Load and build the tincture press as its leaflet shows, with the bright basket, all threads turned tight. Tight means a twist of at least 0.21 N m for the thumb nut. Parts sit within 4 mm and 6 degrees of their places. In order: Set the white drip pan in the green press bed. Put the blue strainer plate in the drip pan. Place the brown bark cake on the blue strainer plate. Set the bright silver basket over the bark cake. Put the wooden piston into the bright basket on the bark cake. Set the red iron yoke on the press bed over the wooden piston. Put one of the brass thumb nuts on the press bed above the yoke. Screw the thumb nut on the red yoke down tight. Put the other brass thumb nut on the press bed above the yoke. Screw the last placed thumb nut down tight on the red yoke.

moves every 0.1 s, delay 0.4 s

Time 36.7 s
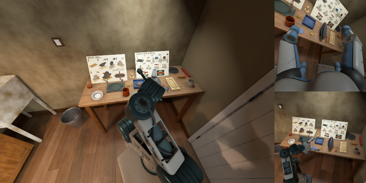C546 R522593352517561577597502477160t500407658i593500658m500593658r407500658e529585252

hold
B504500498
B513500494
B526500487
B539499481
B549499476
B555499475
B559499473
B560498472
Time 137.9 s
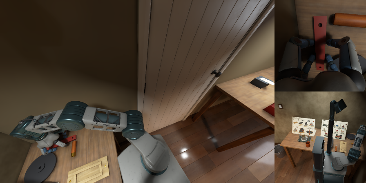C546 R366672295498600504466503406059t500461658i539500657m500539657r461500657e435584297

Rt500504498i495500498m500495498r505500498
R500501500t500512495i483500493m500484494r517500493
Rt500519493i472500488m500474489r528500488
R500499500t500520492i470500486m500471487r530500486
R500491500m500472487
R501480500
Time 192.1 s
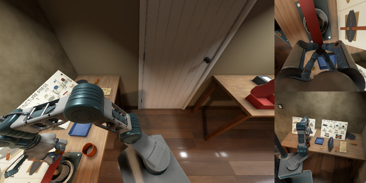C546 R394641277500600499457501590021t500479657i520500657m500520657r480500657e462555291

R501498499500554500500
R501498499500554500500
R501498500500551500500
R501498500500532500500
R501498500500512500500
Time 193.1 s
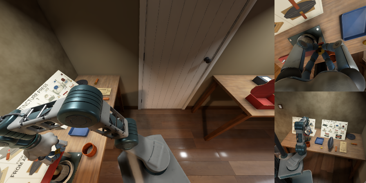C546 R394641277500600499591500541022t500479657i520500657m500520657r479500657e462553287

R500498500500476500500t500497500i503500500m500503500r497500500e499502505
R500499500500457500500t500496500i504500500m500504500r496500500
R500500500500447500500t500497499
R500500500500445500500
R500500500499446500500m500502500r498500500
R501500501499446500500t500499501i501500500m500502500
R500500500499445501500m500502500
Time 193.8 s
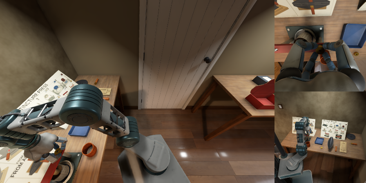C546 R394640276501600500565500576030t500475657i525500657m500524657r476500657e461553288

R500500500500446501500i501500500r499500500
R500500500500446500500i501500500m500501500
R500500500500446500500
R500500500500445500500
R500500500500445500500
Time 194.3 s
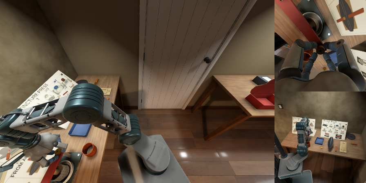C546 R394640276500600499471501596035t500473658i526500657m500526657r473500657e461554290

R500500500499446500500
R500500501499446500500
R501500500500446500500
R501500500500446501500
R500500499500445501500
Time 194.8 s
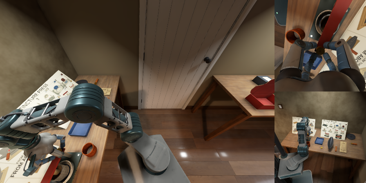C546 R394640276501600500404501527035t500473658i527500657m500527657r473500657e461555292

R500500500500445500500
R500500500500446500500
R500500500500446500500
R500500501500446500500
R500500500500446500500
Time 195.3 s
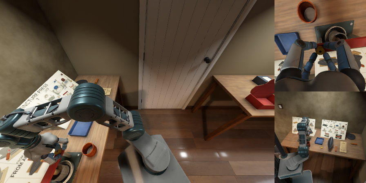C546 R394640276500600499426500433035t500473658i527500657m500527657r473500657e461556293

R500500500500446500500
R500500500499446501500
R500500500499445501500
R501500500500445500500
R501500500500446500500
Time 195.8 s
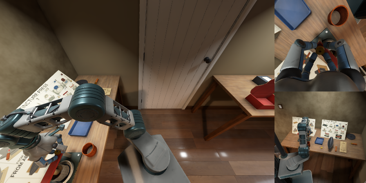C546 R394641277501600500516500401035t500473658i527500657m500527657r473500657e461557294

R500500499500449501500
R500499500500468501500
R500499501500488500500
R500500500
hold
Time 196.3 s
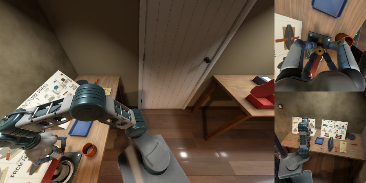C546 R394641276501600499592499460035t500473658i527500657m500527657r473500657e461558295

hold
hold
R500500500500502500500t500506500i496500500m500495500r505500500
hold
R500500500500503500500t500506500i496500500r505500500
R500500500500506500500t500501499i495500500m500495500r505500500
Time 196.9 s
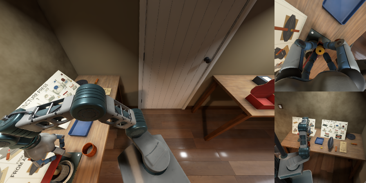C546 R394641276500600499598499479035t500473658i527500657m500527657r473500657e461559295

R501500500500524500500t500500499m500495500r505500500e501502502
R501500500500543500500t500503499i499500499m500499499r501500499
R501500501500553500500t500511496i488500494m500490494r511500494
R500500501500555499500t500518492i478500488m500479488r523500487
R500499500500555499500t500521488i472500483m500472483r530500482
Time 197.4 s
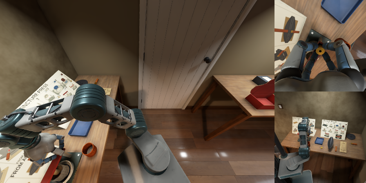C546 R394641276500600499596499473026t500478658i523500657m500522657r478500658e461559295

R501499500500555499500t500520489i473500484m500473484r529500483
R501499500500556500500
R501499500501555500500
R501499500501555499500
R501499500500555499500
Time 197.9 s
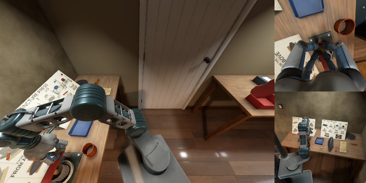C546 R394641276500600499538499408022t500479657i520500657m500520656r480500657e461558295

R501499500500555500500
R501499500500555500500
R501499500500555499500
R501498500500555499500
R501498500500555500500
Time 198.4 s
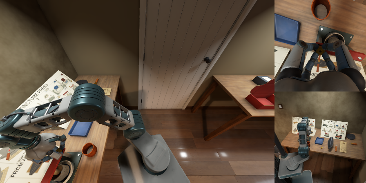C546 R394641276500600500441500419021t500480657i520500656m500520656r480500657e461557294

R501498500500555500500
R501498500500555500500
R501498500500554500500
R501498500500546500500
R501498500500538500500e500501501
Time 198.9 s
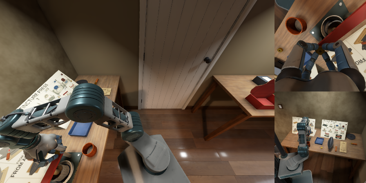C546 R394641277500600500400500507021t500480657i520500656m500520657r480500657e461556292

R501498500500534500500
R501498500500533500500
R501498500500534500500
R501498500500532500500
R501498500500525500500
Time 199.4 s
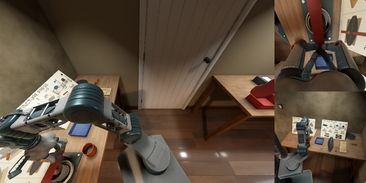C546 R394641277500600500442500582021t500480657i520500657m500520657r480500657e461555291

R501500500500500500500
hold
hold
hold
hold
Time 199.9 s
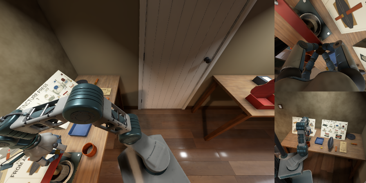C546 R394641277500600500493500600022t500480657i521500657m500520657r480500657e461554290

Rt500518491i474499485m499474485r527499484
Rt500509496i487500494m500487494r514500493
Rt500499500i501500500m500501500r499500500
Rt500498500i502500500m500502500r498500500
Rt500496500i504500500m500504500r496500500
R500500500t500489500i511500500m500511500r488500500
Rt500487500i513500500m500512500
Ri508500500m500508500r492500500
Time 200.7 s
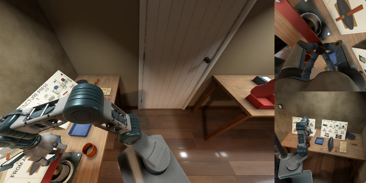C546 R394641277500600500486500599025t500478657i522500657m500522657r479500657e461554291

Rt500497500i502500500
Rt500501500
hold
hold
R500498500
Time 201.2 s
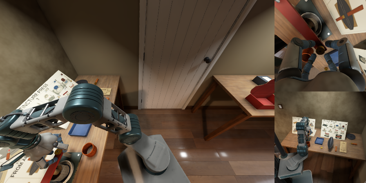C546 R394641277500600500486500599050t500465657i534500657m500533657r467500657e461554291

R501492500
R501485500500499501500
R503481503500495503500
R507481507501491506500
R515488515502485509500
R522496521503480511500
R526503526505474511500
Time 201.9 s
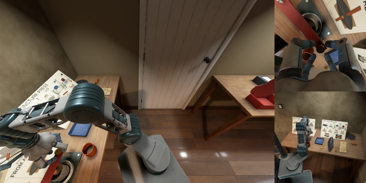C546 R394638277500600500485500599048t500466657i533500657m500533657r467500657e462554291

R527508527508470509500
R525511526509468506500
R521511525510467503500
R518511523510466500500
R516510522510466498500
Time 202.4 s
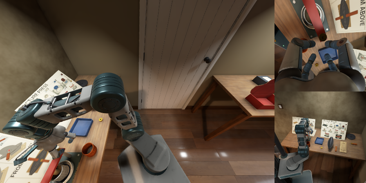C546 R402633285483599502456491589048t500466657i533500657m500533657r467500657e481549298

R514510522510467497500
R513509522510467497500
R512509522510466497500
R511509523509466496500
R509510524509467496500
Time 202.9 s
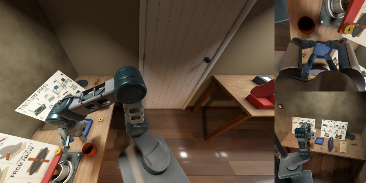C546 R413639298476597506414476545048t500466657i533500657m500533657r467500657e494548305

R508510525510467496500
R508510527509467495500
R507511530508467494500
R506513533506467491500
R506515535503467489500
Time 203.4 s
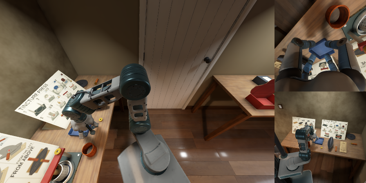C546 R419644310477597508404479482048t500466657i533500657m500533657r467500657e498548308

R505518537499469487500
R505521536497472487500
R503522526497480490500
R502520514497489494500
R501511505
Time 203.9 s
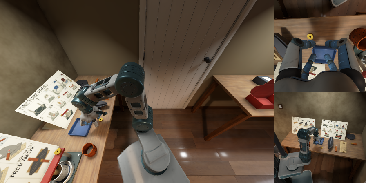C546 R423651327486599507431495428048t500466657i533500657m500533657r467500657e493549313

R501504502500499500500
hold
hold
R500509501m500501500
R500519501501500500500t500505499i493500498m500493498r508500498
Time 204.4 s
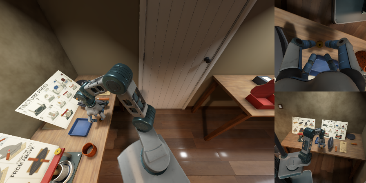C546 R425661338500600499456500410048t500466657i533500657m500533657r467500657e481555321

R500523501t500502500i498500500m500498500r502500500
R501521500t500506498i490500497m500490497r510500497
R501516500t500499501i502500501m500502501r499500501
R500511501m500502501r497500501
R500506500m500504502
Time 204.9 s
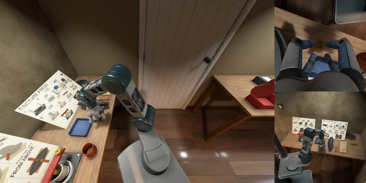C546 R425665339500600500456500410046t500467657i532500657m500533657r468500657e479556321

hold
hold
Rt500505500i496500500m500496500r504500500
hold
Rt500505500i496500500m500495500r504500500
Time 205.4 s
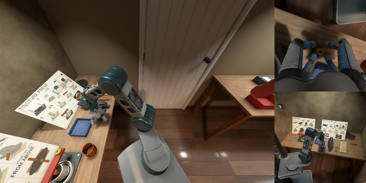C546 R425673339500600501456501410043t500469658i531500657m500531657r470500657e475558323

Rt500505500i496500500m500496500r504500500
Rt500505500i496500500m500496500r504500500
Rt500505500i496500500m500495500r504500500
Rt500505500i496500500m500495500r504500500
Rt500501500i496500500m500501500r499500500
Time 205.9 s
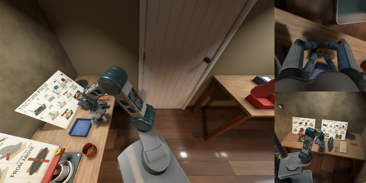C546 R425673339500600501456500410034t500474658i527500657m500527657r473500657e475558323

Ri496500500m500501499r499500500
Rt500504498i498500499m500495498r504500498
Rt500507497i494500497m500489496r509500497
Rt500508497i492500496m500487496r512500496
Ri492500496
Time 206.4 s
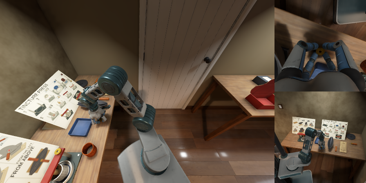C546 R425672339500600501456500410028t500478658i522500657m500525658r475500658e476558323

Ri492500496
Rt500507497m500488495
Rr511500495
Ri492500496
R500499500t500508497i491500496m500487494
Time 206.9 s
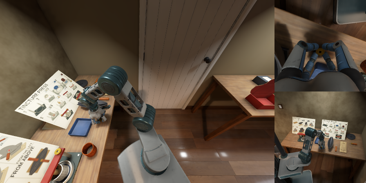C546 R425672339500600501456500410024t500480657i520500657m500523658r477500658e475558323

R500493500r512500495
R500485499500499500500
R500477494500495500500t500508496m500486494
R500471488500492500500t500509496i490500495r513500494
R500470477500488500500i489500495m501484493r514500494
R500471466500486499500t500509496m501484493
R499475457500483499500
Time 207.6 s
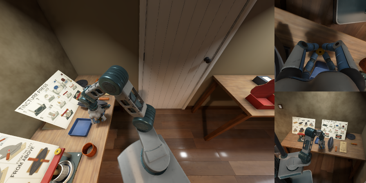C546 R425669339500600501457500410024t500480658i520500656m500523658r477500657e477557322

R499479453499479500500m501484493
R499482451499476500500
R499483449500474499500
R496484448500472499500
R493484449499469500500
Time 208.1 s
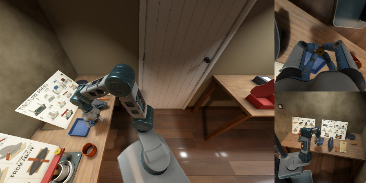C546 R425655325500600501478501402024t500480657i520500656m500523658r477500657e486552315

R491484451499468500500
R489484451499467500500
R486484451499467500500i490500496m501484493
R484484452500467500500m501484493
R481484453500469500500m501484492r514500493
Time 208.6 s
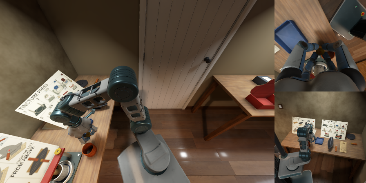C546 R423645298500600501528501404024t500480657i520500656m500523658r477500657e488549307

R477484454500471500500m501484492
R475484456499474500500m501484492
R473485457499477500500m501484493
R472486458500479500500m502484493
R472487458500481501500m502484492
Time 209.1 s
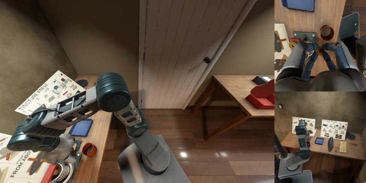C546 R415637272500600500578500437024t500480657i520500657m500523658r477500657e480550297

R474491460500485501500m502484492
R477497466499488501500m502484492
R483504476499492500500m502484492
R490508486500496500500m502484492
R497506495m502484493
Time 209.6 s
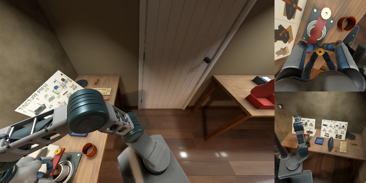C546 R401629249500600500597500475024t500480657i520500657m500523658r477500657e464555283

R500502499m502484493
Rm502484493
Rm502483492
R500500500m502483492
R500502500m502483492
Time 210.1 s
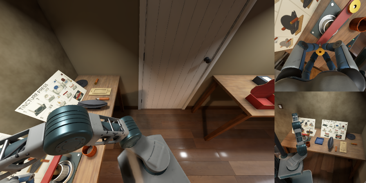C546 R393630237501600500599499488024t500480657i520500657m500523657r477500657e455559274

R500505500m502483492
R500506500500500501500m502483492r513500494
R501506500m502483492
R501505500m503483492
R500505500m503483492
R500505500m503483492
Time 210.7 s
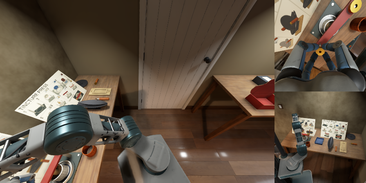C546 R393631237500600500599500488024t500480657i520500657m500523657r477500657e455559274

R500506500m503483492
R500506500m503483492
R500506500m503483492
R500505500m503483492
R500505500m503483492
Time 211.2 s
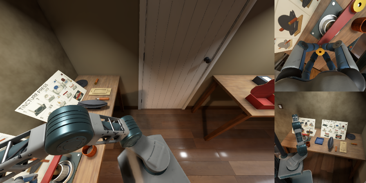C546 R393635237499600500599501488024t500480657i520500657m500523657r477500657e455560274

R500505500m503483492
R500506500m503483492
R500506500m503483492
R500506500m503483492
R500504500499500501500t501509496m503483492
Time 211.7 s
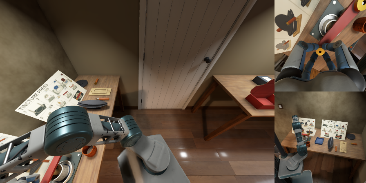C546 R393638237499600500599501488024t500480657i520500657m500523657r477500657e455560274

R500500500500500500500t501509496m503483492
Rt501509496m503483492
Rt501509496m503483492
Rt501509496m503483492
Rt501509496m503483492
